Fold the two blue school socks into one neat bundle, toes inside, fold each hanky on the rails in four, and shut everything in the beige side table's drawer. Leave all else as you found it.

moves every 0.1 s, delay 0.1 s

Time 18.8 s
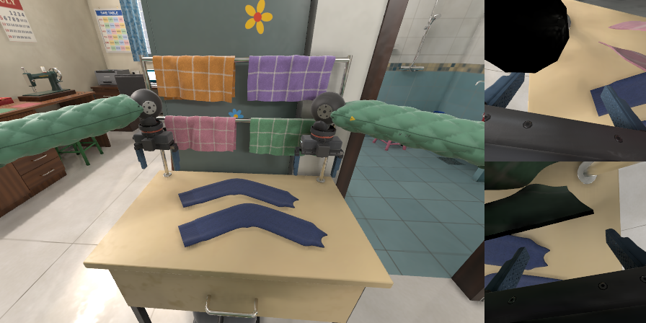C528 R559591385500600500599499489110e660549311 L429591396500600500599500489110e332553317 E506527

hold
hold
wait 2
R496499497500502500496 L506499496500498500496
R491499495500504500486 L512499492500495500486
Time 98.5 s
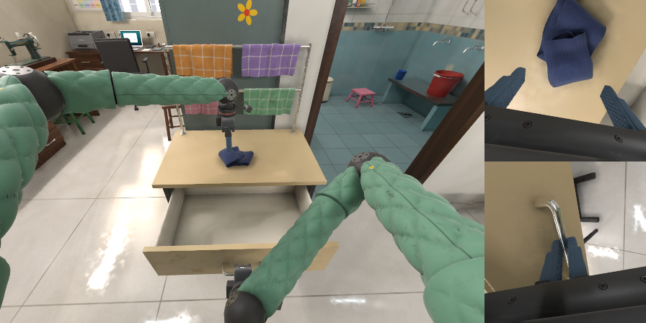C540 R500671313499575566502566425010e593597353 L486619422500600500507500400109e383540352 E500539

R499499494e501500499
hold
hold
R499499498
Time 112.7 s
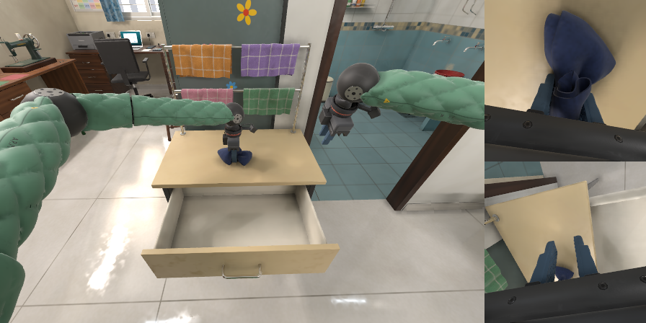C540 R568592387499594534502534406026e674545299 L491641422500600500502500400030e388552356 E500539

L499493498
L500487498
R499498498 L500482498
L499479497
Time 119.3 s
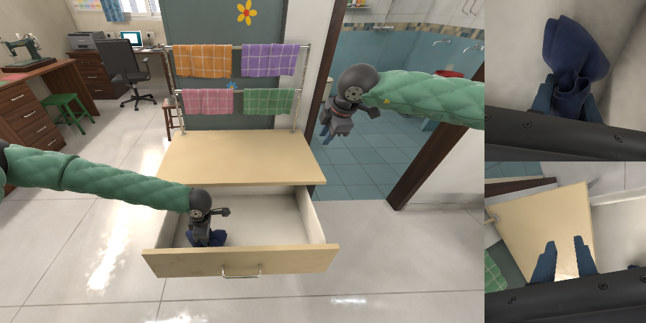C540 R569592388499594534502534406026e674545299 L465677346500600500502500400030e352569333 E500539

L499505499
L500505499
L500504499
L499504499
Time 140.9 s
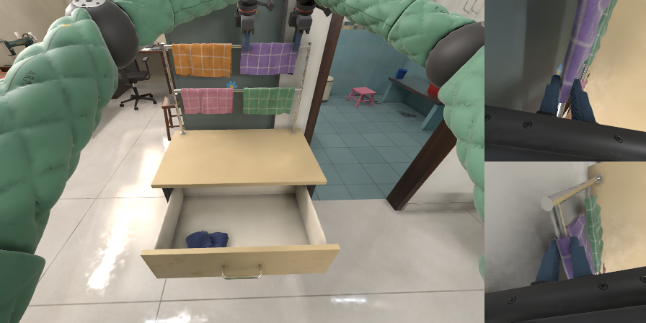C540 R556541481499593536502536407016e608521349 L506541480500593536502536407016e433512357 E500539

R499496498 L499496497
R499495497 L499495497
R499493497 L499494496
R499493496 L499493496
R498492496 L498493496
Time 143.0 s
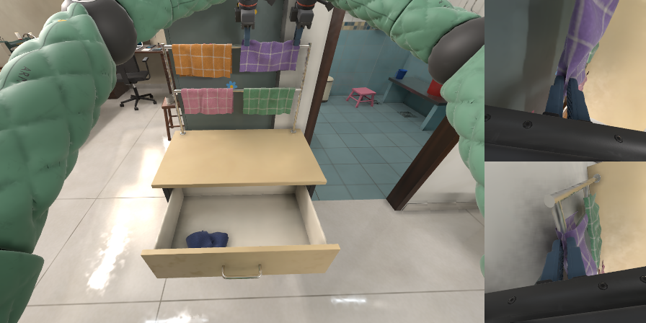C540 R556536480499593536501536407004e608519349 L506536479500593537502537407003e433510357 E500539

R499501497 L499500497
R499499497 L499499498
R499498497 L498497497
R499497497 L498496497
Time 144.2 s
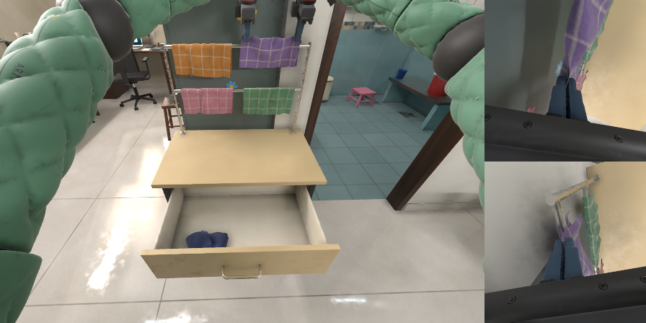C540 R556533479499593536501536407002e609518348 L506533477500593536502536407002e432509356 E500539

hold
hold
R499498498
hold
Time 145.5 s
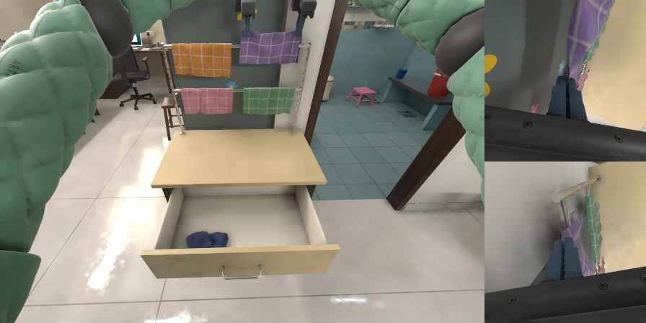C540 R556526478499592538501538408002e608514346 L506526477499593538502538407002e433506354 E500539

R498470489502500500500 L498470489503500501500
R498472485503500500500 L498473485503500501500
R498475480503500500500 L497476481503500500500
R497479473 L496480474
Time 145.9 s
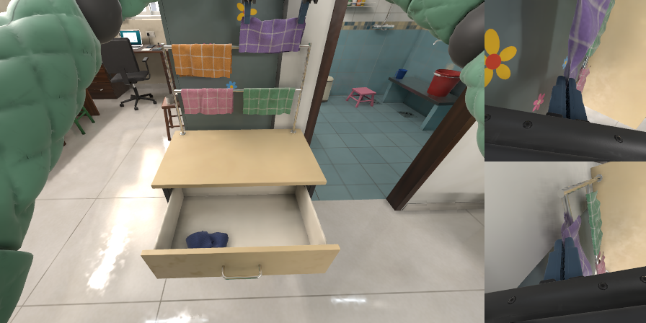C540 R556516472499591542501542409002e612510343 L505516471499591542502542409002e429499352 E500539

R497482469502500500500 L495483468502500500500e483494495
R495490470 L495490469e482497495
R495499474 L494498474e485503498
R493510479 L492510479e484508501
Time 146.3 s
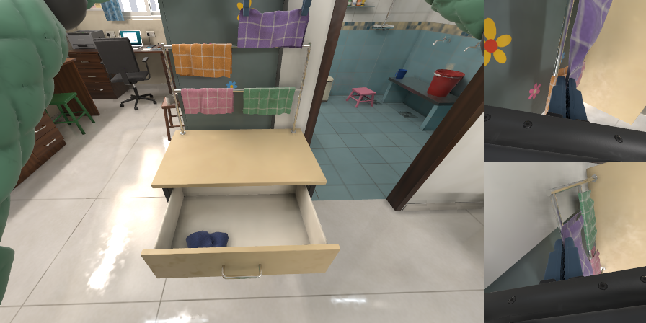C540 R554512461499590544501544410002e621509339 L504512460498590544502544410002e417495349 E500539

R491520481 L490520481
R489528482 L488528482
R489531483 L488531483500500499500
R488533485 L488533484e480519503
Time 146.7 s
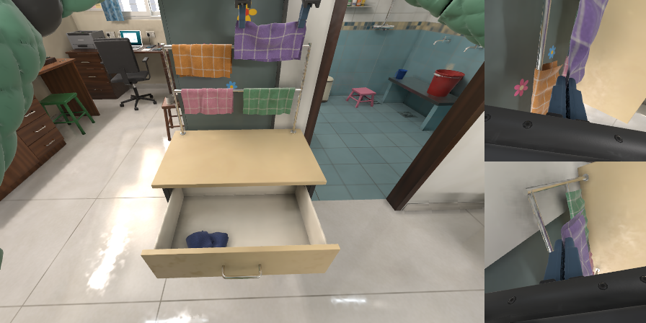C540 R551523454499590543502543410002e627514337 L500523453499590544502544410002e405499348 E500539

R488534486 L488535486e482519503
R488533489 L488532490e488519505
R489531492 L489532493
R489529495 L489529495
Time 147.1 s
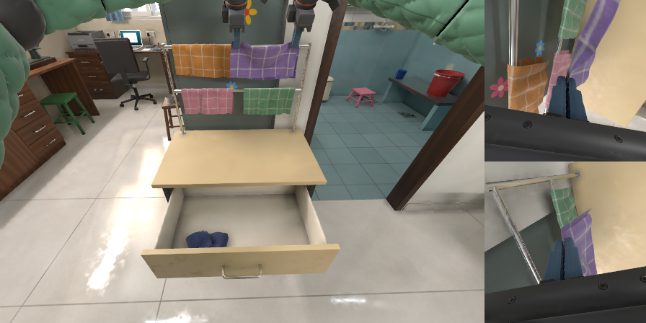C540 R546537450499590543501543410002e631520337 L495537449499590544502544410002e396504347 E500539

R489528496 L488529496
R488528497 L488529496e492518504
R488530496 L488529496
R488529496 L488529497
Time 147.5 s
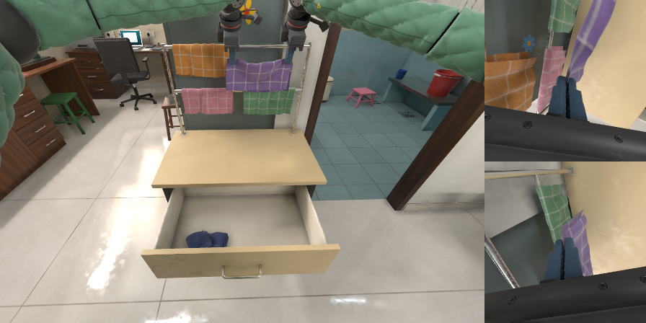C540 R542550449499590543501543410002e631525338 L491550448499590544502544410002e390510347 E500539

R489530497e493514508 L488531497
R488530498 L488530497
R489529498 L489530497
R489531497 L489530497e496518504
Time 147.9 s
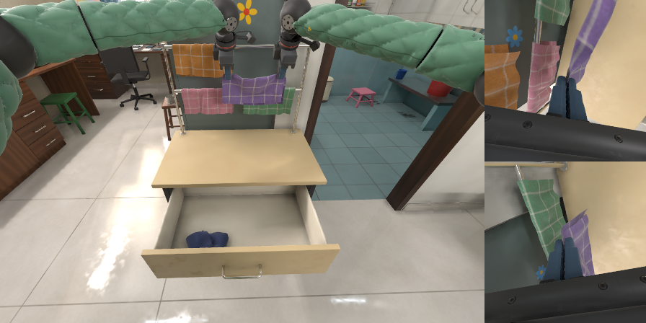C540 R538563448499590543501543410002e631530340 L486563447499590544502544410002e384517347 E500539

R490531497 L490531497
R491530497 L490530498
R492531497 L491531497
R492532497 L492531497e499519505
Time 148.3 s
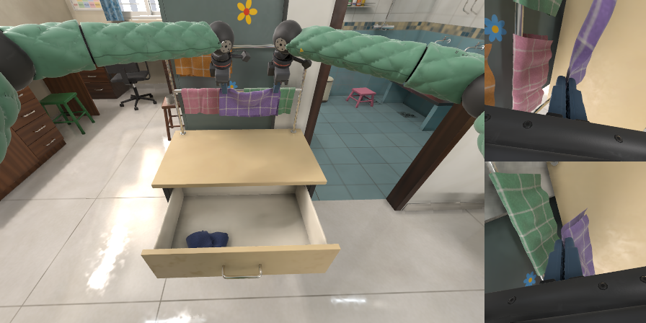C540 R534577448499590543502543410002e630536341 L482577447499590544502544410002e380523347 E500539

R492531497 L492532497
R493530497 L493530497
R494530497 L495531497
R496531497 L495530497
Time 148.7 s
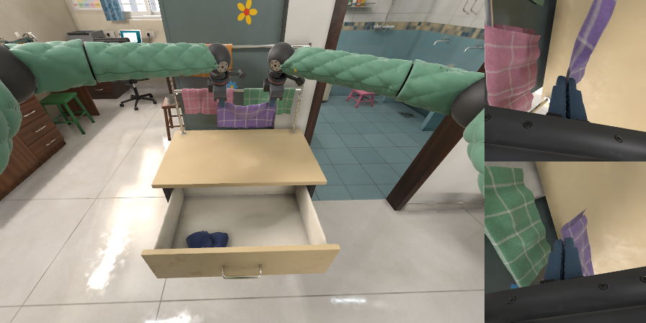C540 R531591447499590543502543410002e630543343 L480591446499590544502544410002e378529347 E500539

R496530497 L496529497e503517505
R497527497 L496527497
R497523496 L497523497
R498516497 L498516497
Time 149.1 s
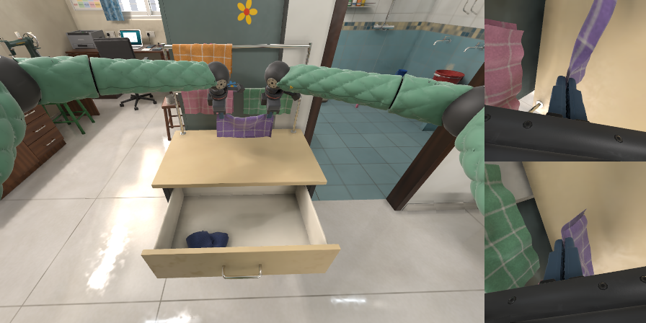C540 R530603446499590543501543410002e630548343 L478603445499590544502544410002e376534348 E500539

R498511498 L499511497
R499504498 L499505498
hold
R500498499
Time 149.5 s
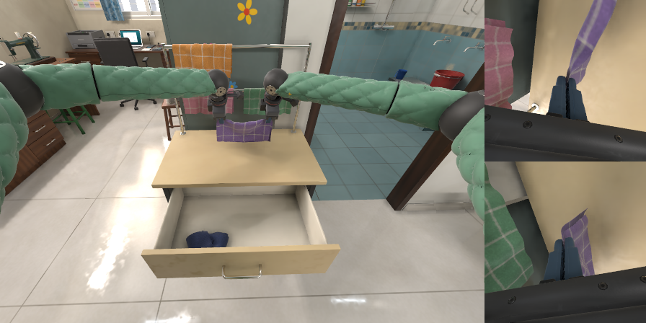C540 R530606446499590543502543410002e630550343 L478606445499590544502544410002e376536348 E500539

hold
hold
hold
hold
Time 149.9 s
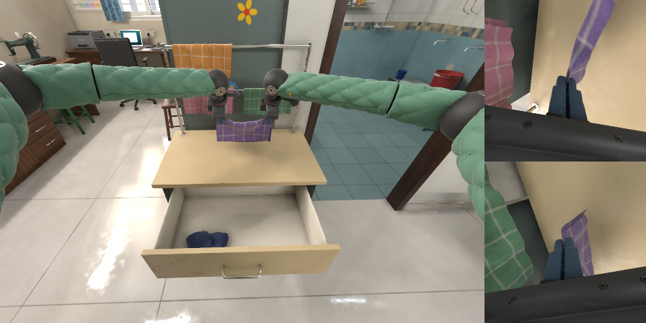C540 R530606446499590543502543410002e630550343 L478606445499590544502544410002e376536348 E500539

R501498499
hold
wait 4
R500500498 L499500498
R500503497501500500500 L499503497
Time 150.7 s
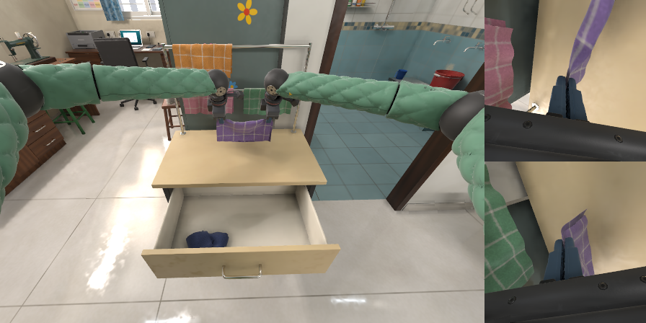C540 R530606446499590543502543410002e630550343 L478606445499590544502544410002e376536348 E500539

R501507495 L499507496501500500500
R502509494501500500500e497506502 L499509494
R502511493501500500500 L498511493501500500500e503509503
R501512492 L499513491501500500500e503508503
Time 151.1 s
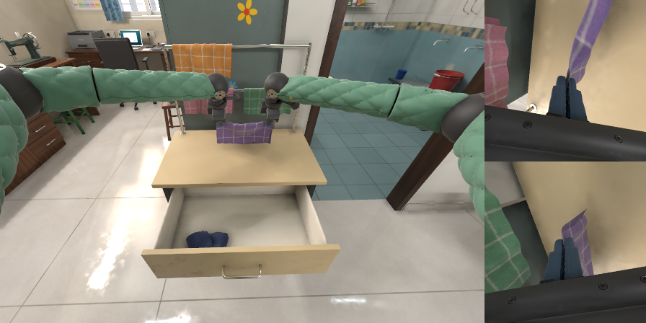C540 R530609444499590544502544410002e631550342 L477609444499590544502544410002e375537347 E500539

R501512490502500500500 L500512490502500500500
R501514489 L500513489
R501512488502500500500 L500512489502500500500
R500512488 L500512488
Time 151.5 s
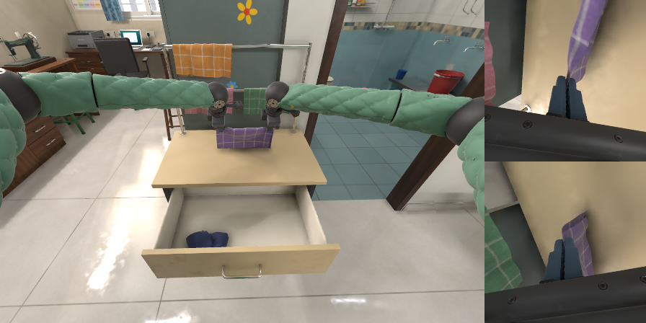C540 R531615441499589546502546411002e634553341 L477615440499589546502546411002e373540347 E500539

R500511487502500500500 L499512487502500500500
R500511487 L499511486
R501510486502500500500 L500511486502500500500
R500510486 L501510486
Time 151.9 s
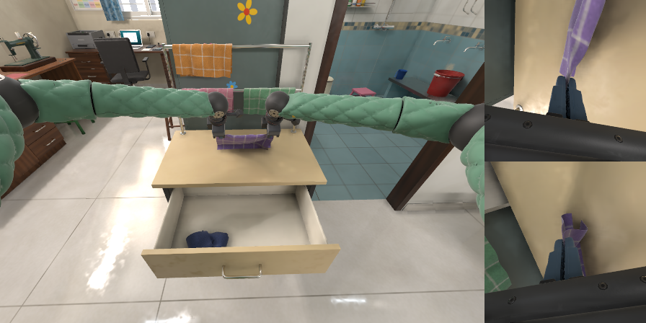C540 R531621436499588548501548412002e637556339 L477621435499588548502548413002e371543346 E500539

R500510486502500500500 L500510486502500501500e502508502
R500510486502500500500 L500510486e500507501
R501510485502500500500 L500510486502500500500e500509501
R501510485502500500500 L500510485502500500500e500509501
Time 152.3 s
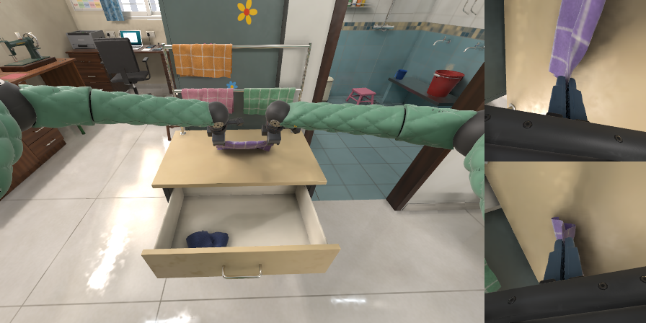C540 R531626430499586550502550414002e639559337 L477626429498586550502550414002e369545345 E500539

R500510486502500500500 L500510486502500500500e501508501
R499510486502500500500 L500510485502500500500
R500510486502500500500 L500509486502500500500
R500508486502500500500 L500508486502500500500
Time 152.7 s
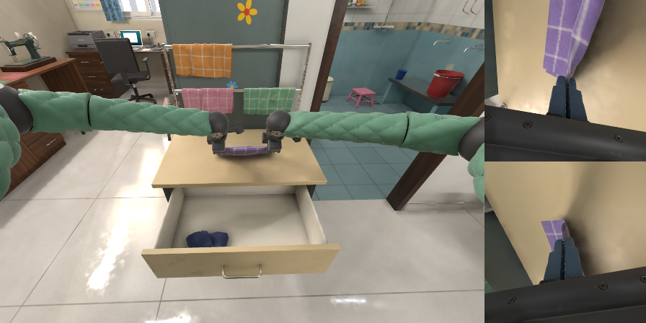C540 R531630425499585553502553415002e641561336 L477630424498585553502553415002e367546344 E500539

R501508485502500500500 L500509485502500500500
R500508484502500500500 L500509484502500500500
R500508484502500500500 L500508484502500500500
R500508484502500500500 L500507484502500500500
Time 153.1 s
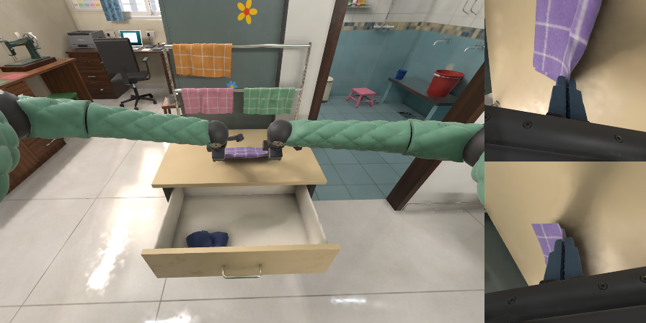C540 R531634419499583555501555417002e644564334 L477634418499583555502555417002e366549344 E500539

R501506484502500500500 L500505484502500500500
R500504484502500500500 L501505484502500500500
R500503485502500500500 L501504485502500500500
R500503487 L500503487e501505501
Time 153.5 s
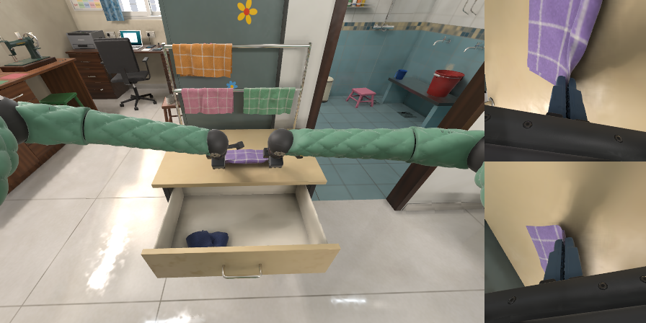C540 R531637413499582558501558418002e646567332 L478637412499582558502558418002e364552343 E500539

R500502489501500500500 L499501489501500500500e502503501
R499500493e498502501 L500500493e503502501
R500500496e497501502
Re496498503
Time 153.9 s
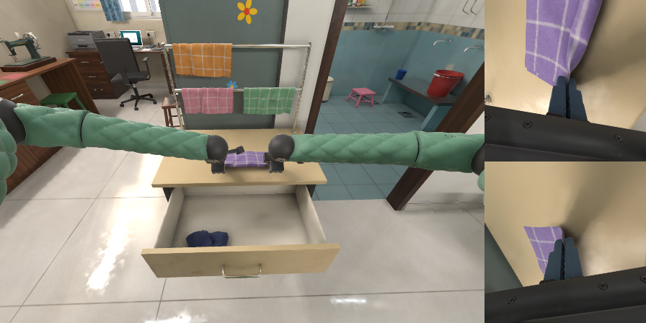C540 R532638409499581559502559419002e647567331 L477638408499581559502559419002e364552343 E500539

hold
hold
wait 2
R500497498500500500510 L499497498500500500510
R500495498500500500514 L499495498500500500514
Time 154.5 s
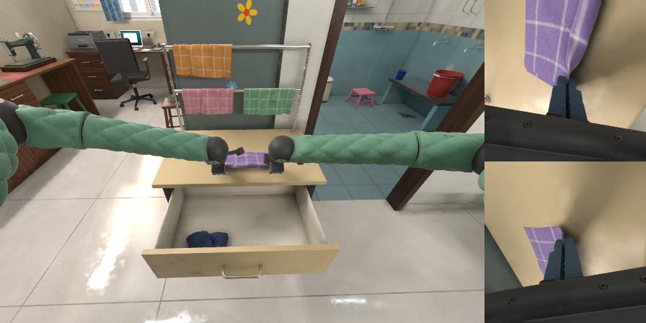C540 R532639409499581559501559419002e647567331 L478639408499581559502559419002e364552343 E500539

R500494497 L500494497
R500495497501500500505 L500495497501500500516
R500496495 L500496495
R500496493 L500496493500500500500
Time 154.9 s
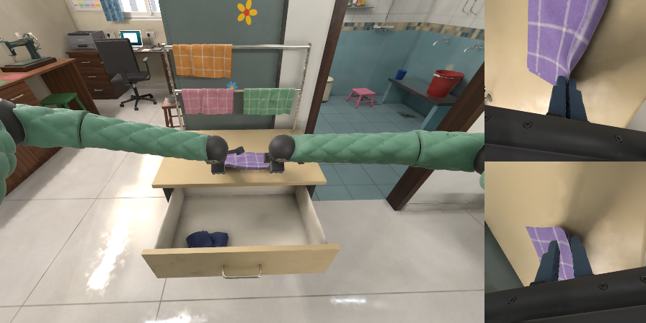C540 R532637408499581559501559419018e647566331 L477637407499581559502559419002e363551342 E500539

R500496491499500500500 L500496491
R500495489 L500496488499500500500
R500493486497500499500 L500494486497500500500
R500491486495499499500 L500491486495500500500
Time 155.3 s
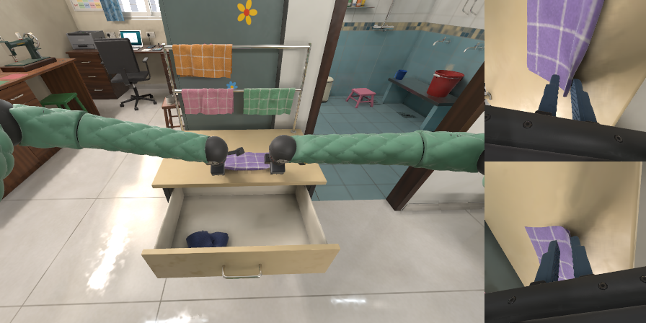C540 R532636404499581558501558419018e649565330 L478636403499581558502558419018e362551341 E500539

R500491491495498499500 L499490490
R500492496496497498503 L497492495498500500500
R500491498495494497500 L494491496498500500500
R501489498494492496505 L491487496497500500500e495492496
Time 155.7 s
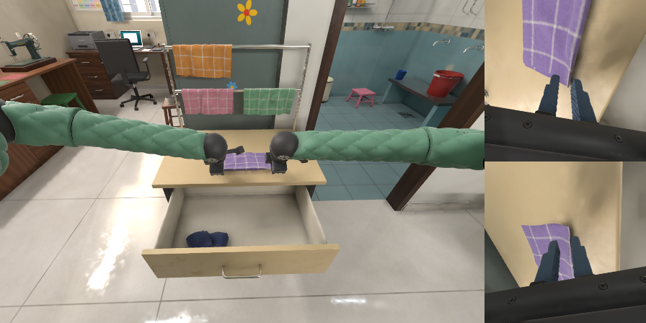C540 R532633401499585552506552415018e649562330 L477633400499584554502554416018e360548340 E500539

R502487499492490495500 L489484495497500500500e493490494
R502485499491488494500 L488483495497500500503e492491493
R502487499490487493500 L487484495497500500500e490494492
R501488501490487493503 L486483496496500500500e490493492
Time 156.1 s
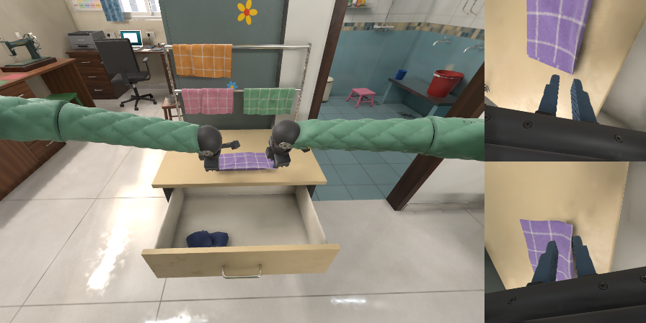C540 R533628401498591542523541412023e648555330 L472626399499586551502551414018e356543336 E500539

R500492502491485494500 L485484497e489494491
R500493504493485495500 L485484499498500500500e490493491
R500493506494484496500 L484484500498500500500
R500492508494484496500 L483483500497500500500
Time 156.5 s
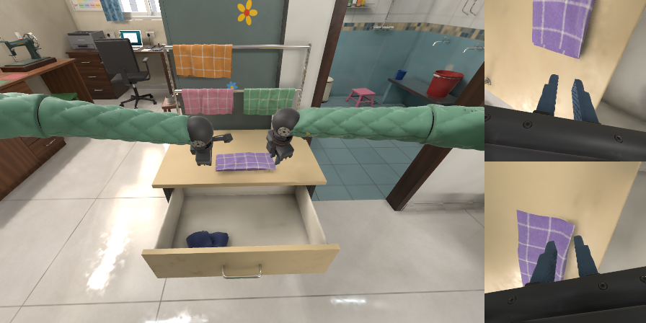C540 R533625403499595530544528415026e646551332 L466621398499588547501547412021e351540332 E500539

R500494510494483496500 L482484501
R500495511494483496503 L482486501498500500503
R501495511494484496500e485496511 L481487501498500500500
R500496511494484496504 L481485501498500500500
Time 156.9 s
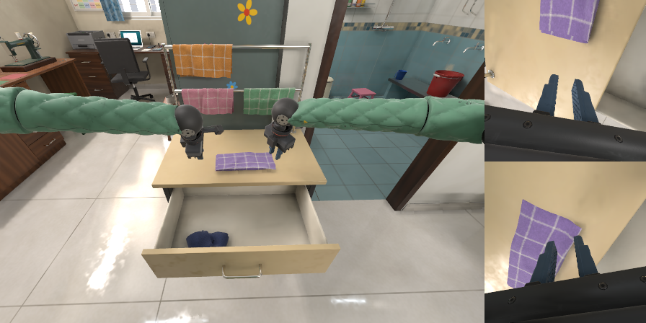C540 R533623407498598521565517426029e643549335 L459615399499590544501544410022e345538326 E500539

R500496511494484496500 L481485501498500500500
R501497510494484496500 L482486501498500500500
R501498509495484497500 L482486502498500500500
R500499508496483498500 L482484503e492495491
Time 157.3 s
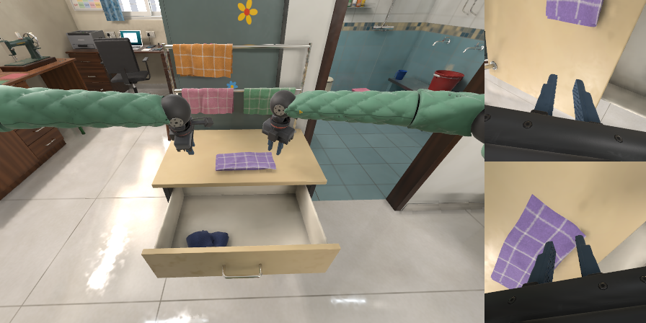C540 R534622412500599511582507442030e639548338 L451609400499591541501541409024e340536320 E500539

R500500507497483498500 L482485504499500500503
R501501507497482499500 L482485505
R500503507497482499500 L483486505
R499503507497483499500 L483486506
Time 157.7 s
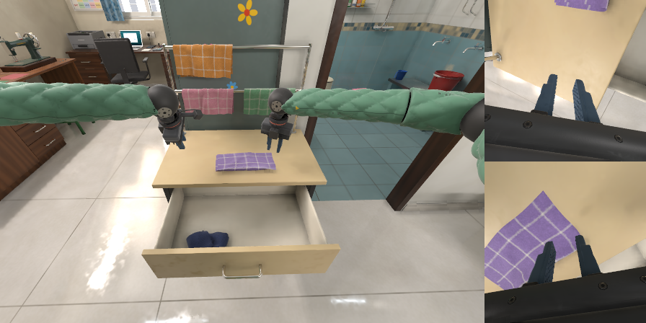C540 R534623416499600506594503465030e636549340 L443604402499592540501540408027e336535315 E500539

R498504506498483499500 L483485507
R499505505498483499503 L484486507499500500500
R500505504498485499500 L485487506
R500504504498487499500 L487489505500499500503e500497499
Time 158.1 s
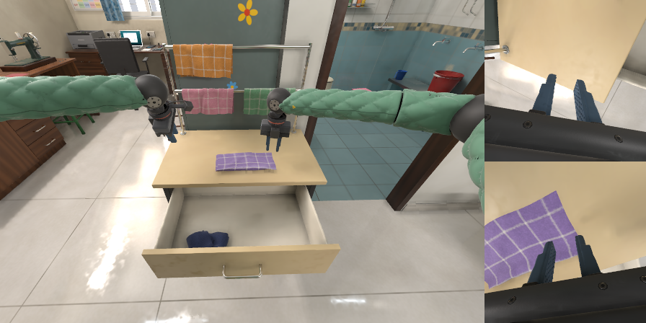C540 R533626419500600502599500489033e633551342 L436599405500592539501539408027e333534311 E500539

R499503502498490500500 L491492504
R500502501499494500500 L495493502500500501500
R501501500500497500500 L498496501
L500497500
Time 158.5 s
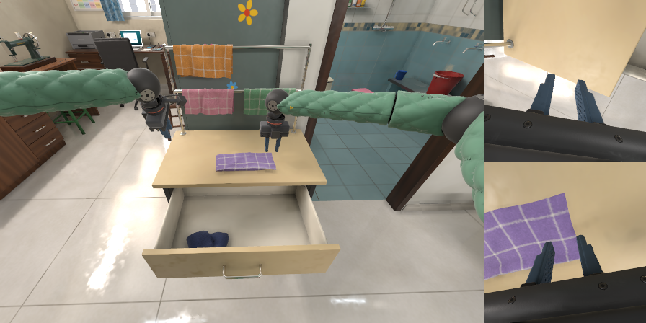C540 R533628420500600500600500501033e632552343 L432596407499592539502539408030e332533310 E500539

R501498499 L501499499500500500500
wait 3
L501498499
hold
R502499499 L502497499
hold
hold
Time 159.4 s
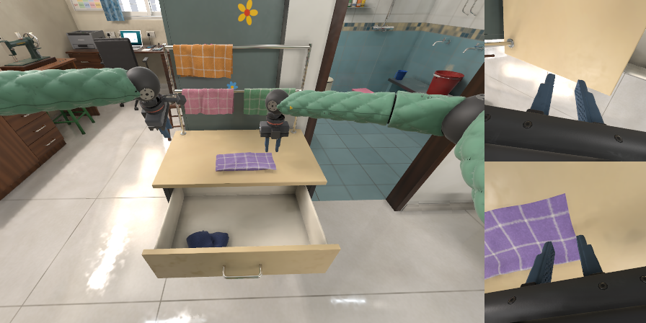C540 R533628420500600500600500502033e632552343 L432596407499592539502539408030e332533310 E500539

hold
R498502497500499501500
R496507496500498501503
R495512496500498502500
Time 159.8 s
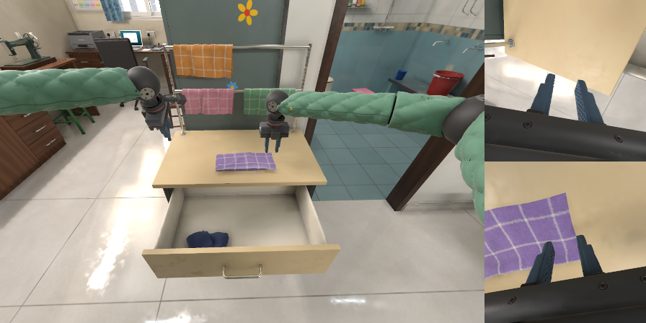C540 R532629419499600500600501503036e632553343 L432596407499592539502539408030e332533310 E500539

R495515496500498502500e493511503
R498516497e493509505
R500515498500499501500
R501513499
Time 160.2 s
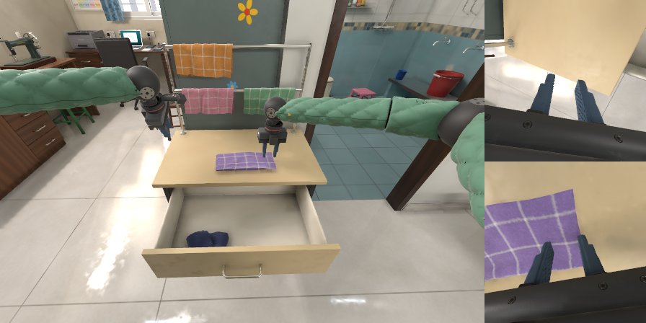C540 R530636418498600500600502505036e631555343 L432596407499592539502539408030e332533310 E500539

R501511499
R501506499
hold
hold
